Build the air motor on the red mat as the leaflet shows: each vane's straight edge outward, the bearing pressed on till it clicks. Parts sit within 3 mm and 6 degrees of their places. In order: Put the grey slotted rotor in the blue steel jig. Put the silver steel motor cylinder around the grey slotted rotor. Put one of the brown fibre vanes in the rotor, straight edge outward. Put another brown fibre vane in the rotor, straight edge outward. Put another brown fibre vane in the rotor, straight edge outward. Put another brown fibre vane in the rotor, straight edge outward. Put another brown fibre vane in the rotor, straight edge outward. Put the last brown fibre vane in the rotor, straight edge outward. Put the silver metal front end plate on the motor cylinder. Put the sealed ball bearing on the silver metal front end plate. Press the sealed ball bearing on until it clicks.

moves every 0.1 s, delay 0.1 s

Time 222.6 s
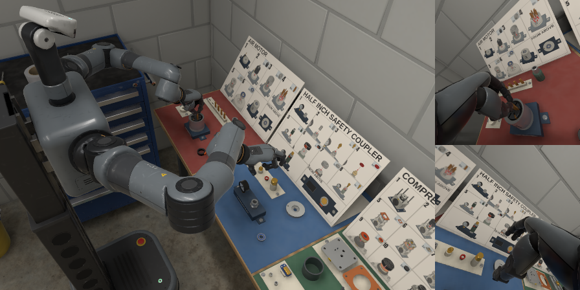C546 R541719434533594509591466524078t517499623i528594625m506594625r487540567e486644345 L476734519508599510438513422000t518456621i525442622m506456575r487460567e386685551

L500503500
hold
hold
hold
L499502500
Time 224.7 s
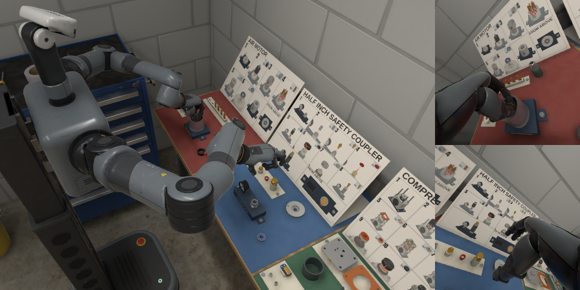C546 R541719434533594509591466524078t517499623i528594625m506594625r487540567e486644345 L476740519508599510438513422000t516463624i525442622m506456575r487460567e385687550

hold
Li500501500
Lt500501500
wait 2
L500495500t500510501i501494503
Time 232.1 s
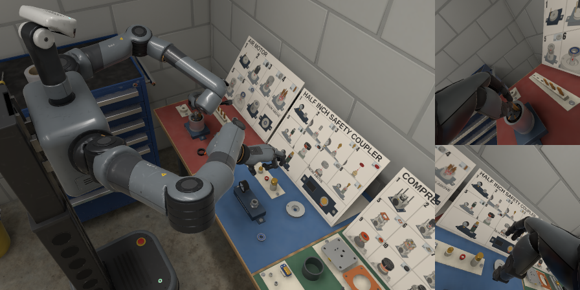C546 R541719434533594509591466524078t517499623i528594625m506594625r487540567e486644345 L480734520491597523536525410000t518455621i525441623m506456575r487460567e428658533

hold
L500503501
hold
hold
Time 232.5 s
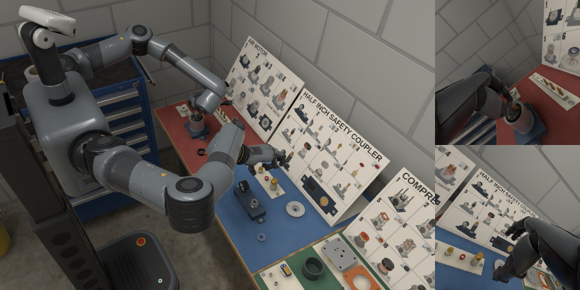C546 R541719434533594509591466524078t517499623i528594625m506594625r487540567e486643345 L480735520491597523536525410000t518454621i525441623m506456575r487460567e428657532

L499501501
L499499501e502494498
L500497500e502490497
L500496500e501491498
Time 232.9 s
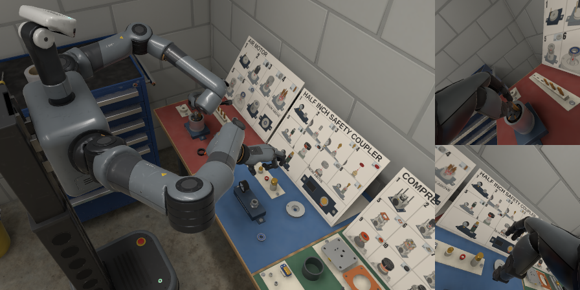C546 R541719434533594509591466524078t517499623i528594625m506594625r487540567e486643345 L480734521491597523536525410000t518455621i525441623m506456575r487460567e429655532

L500496500
hold
hold
hold
hold
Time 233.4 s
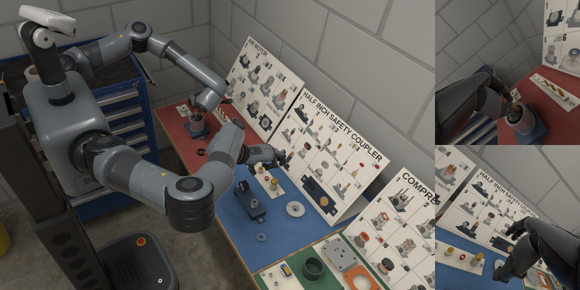C546 R541719434533594509591466524078t517499623i528594625m506594625r487540567e486643345 L480733521491597523536525410000t518455621i525441623m506456575r487460567e429654532

L499500500499500499500
L499499500498501498500e497493502
L499497500497502496500e495487503
L499496499496503495500
L498496499495503495500e491488507
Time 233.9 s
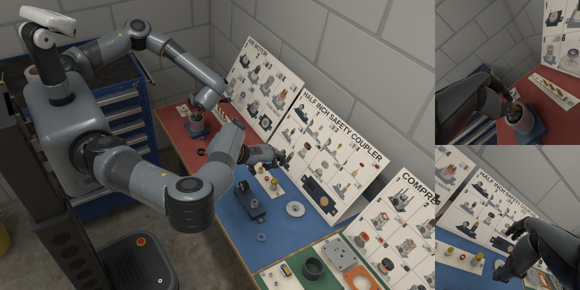C546 R541719434533594509591466524078t517499623i528594625m506594625r487540567e486643345 L480732520495598520535520409000t518455621i525441623m506456575r487460567e426650533

L498498499495503496500e492487505
L499500500497502497500
L500502500e499496500
L500503501e501497498
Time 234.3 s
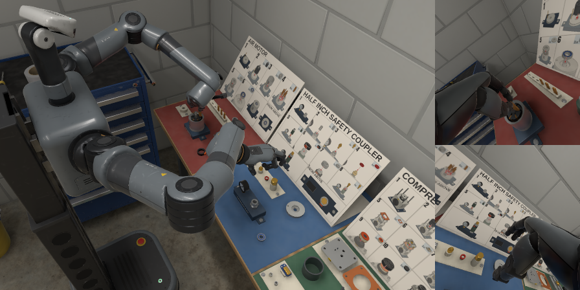C546 R541719434533594509591466524078t517499623i528594625m506594625r487540567e486643345 L479732520501599514533513407000t518455621i525441623m506456575r487460567e424646535

L501504500
L500504500
L499503500
hold
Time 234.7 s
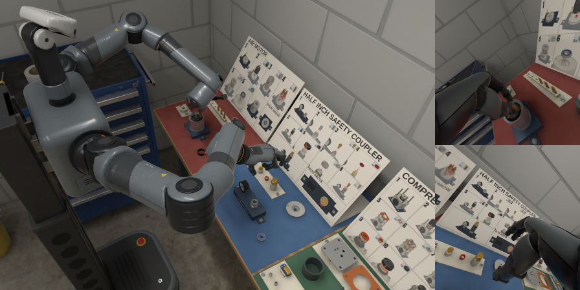C546 R541719434533594509591466524078t517499623i528594625m506594625r487540567e486644345 L479734520501599514533513407000t518455621i525441623m506456575r487460567e425647534

hold
hold
L500502500
L500505501
L500509501
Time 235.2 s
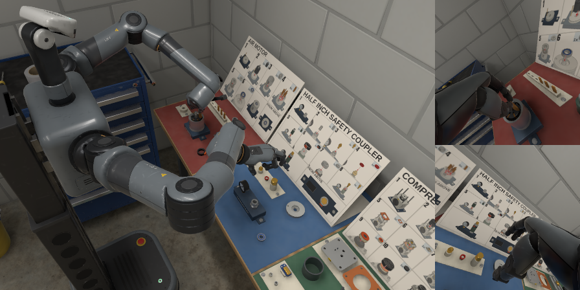C546 R541719434533594509591466524078t517499623i528594625m506594625r487540567e486644345 L479734520501599514533513407000t518454621i525441623m506456575r487460567e425647534

L500513501
L500514501t501497499
L501510501t502496499
Lt502495499
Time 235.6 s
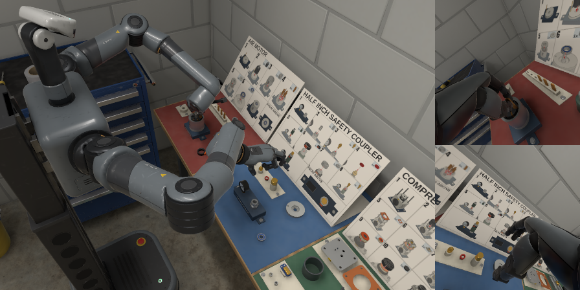C546 R541719434533594509591466524078t517499623i528594625m506594625r487540567e486644345 L479738520501599515533513407000t518454621i525441623m506456575r487460567e426649534

Lt503495499
hold
Lt504493498
hold
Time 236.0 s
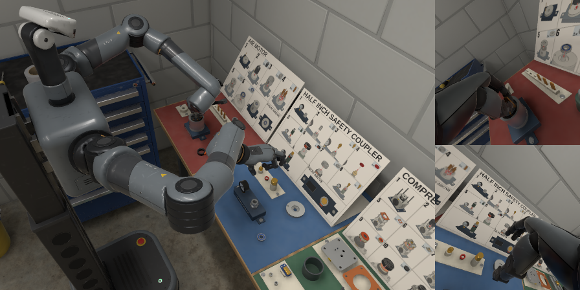C546 R541719434533594509591466524078t517499623i528594625m506594625r487540567e486644345 L479739520501599514533513407000t518455622i525441623m506456575r487460567e426650534

L500501501499496500500
L500500501499492499500
L501496501500492500500
L501491501500495500500
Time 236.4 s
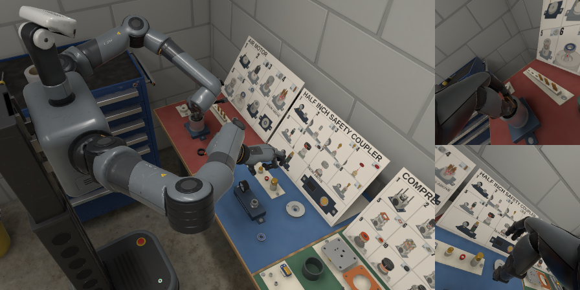C546 R541719434533594509591466524078t517499623i528594625m506594625r487540567e486644345 L479739520501599514540512409000t519455622i525441623m506456575r487460567e426650533

L500490500
L499492500500499500500
L500495500
hold
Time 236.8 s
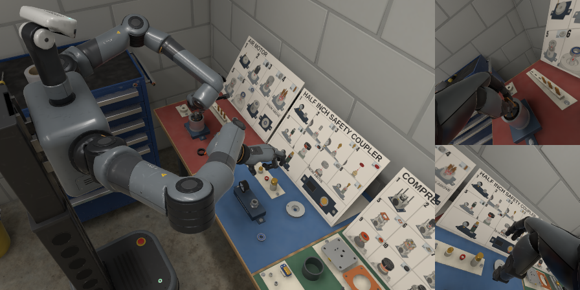C546 R541719434533594509591466524078t517499623i528594625m506594625r487540567e486644345 L479735521500599514543513411000t519455622i525441623m506456575r487460567e426649534

L500500500
hold
hold
L500503500
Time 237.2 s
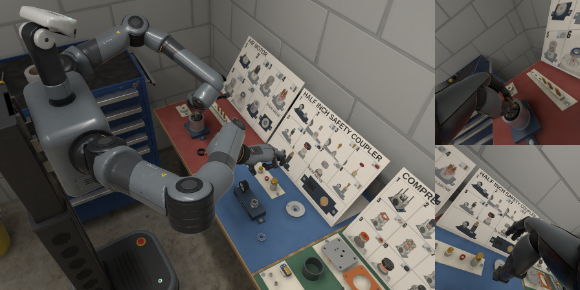C546 R541719434533594509591466524078t517499623i528594625m506594625r487540567e486644345 L480735521500599514543513411000t519455622i525441623m506456575r487460567e426649533

L500507500
L500509501500497500500
L500509501500494500500
L500502501500492499500
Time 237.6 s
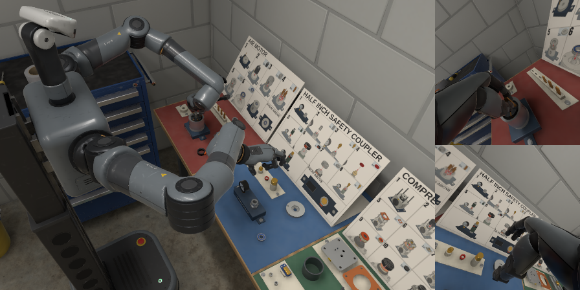C546 R541719434533594509591466524078t517499623i528594625m506594625r487540567e486644345 L480738521499599514547513413000t519455622i525441623m506456575r487460567e427651533

L500494501500491499500e504498496
L500490501500494500500e503489495
L500491500e502489496
hold
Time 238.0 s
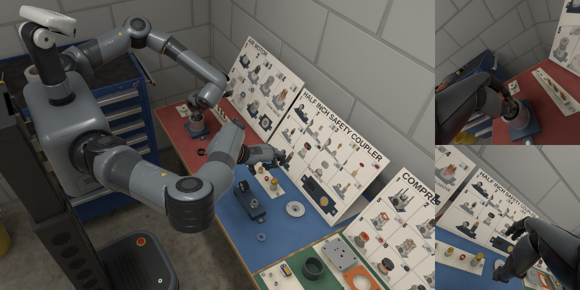C546 R541719434533594509591466524078t517499623i528594625m506594625r487540567e486643345 L480735521498599514554513417000t519455622i525441623m506456575r487460567e428649531

hold
hold
L500499500
hold
hold
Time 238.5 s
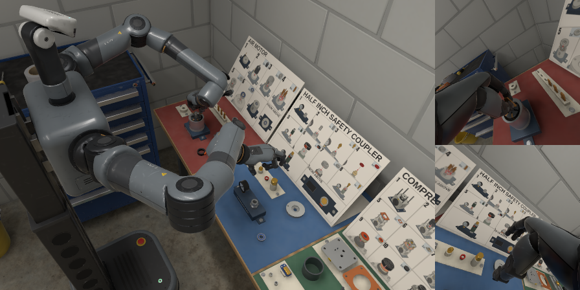C546 R541719434533594509591466524078t517499623i528594625m506594625r487540567e486643345 L480735521498599514554513417000t519455622i525441623m506456575r487460567e428648531

hold
L499501500499502500500
L499502501499505499500
L498502501498509499500
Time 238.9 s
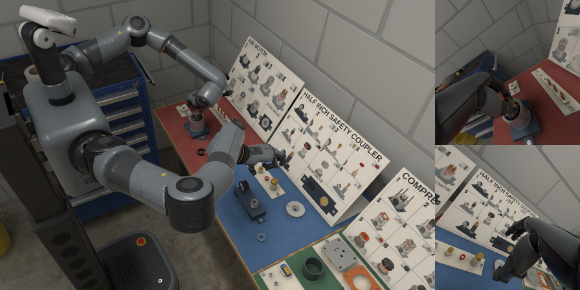C546 R541719434533594509591466524078t517499623i528594625m506594625r487540567e486643345 L480735521499599513551512415000t519455622i525441623m506456575r487460567e427648532

L497502501498511499500
L497502500498512499500
L497503500498512499500
L498503500498510499500
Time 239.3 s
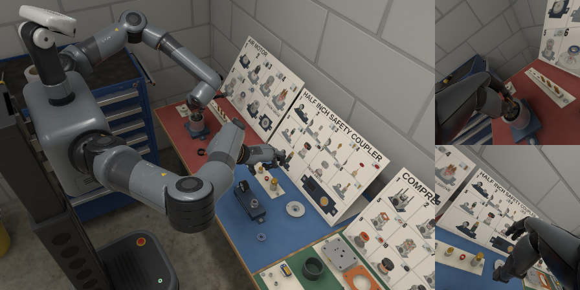C546 R541719434533594509591466524078t517499623i528594625m506594625r487540567e486643345 L479736521503599510536508407000t519455622i525441623m506456575r487460567e424645535

L499504500498508499500
L499503501
L499503501
hold
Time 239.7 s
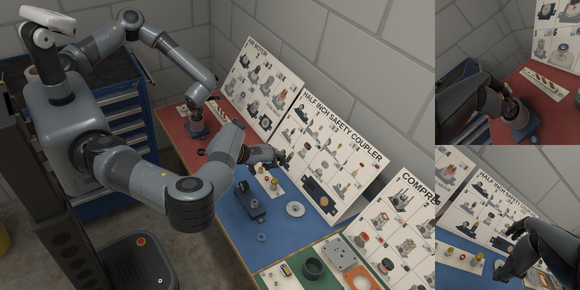C546 R541719434533594509591466524078t517499623i528594625m506594625r487540567e486643345 L478738521504600508529506405000t519455622i525441623m506456575r487460567e422645536

hold
hold
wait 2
L500500499500502501500
L499500499500503501500
